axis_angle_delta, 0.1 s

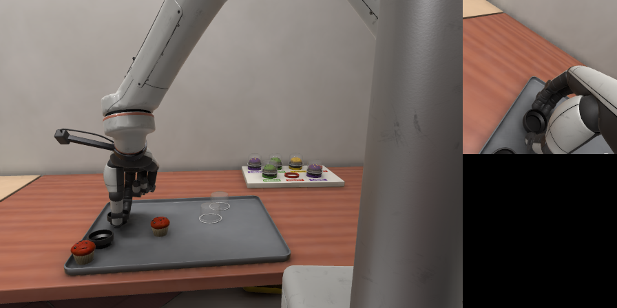R 478 530 840, 3 14 -99, 98 20 6, 44, tips 21 33 177, 34 99 178, 9 98 178, -14 57 90, -30 56 80. Base. Camera -215 249 1143, 97 2 -22, 3 -100 0

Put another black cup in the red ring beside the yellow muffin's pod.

position: 1.2 -1.5 2.8; rotation: -0.07 0.03 -1.00 1.0; gripper: 2.9; thumb: 0.0 0.6 -0.1; index: 0.0 -0.3 -0.1; middle: 0.0 -0.4 -0.1; ring: 0.0 0.0 -0.3; little: 0.1 0.1 -0.3
base: 0.0 0.0 0.0
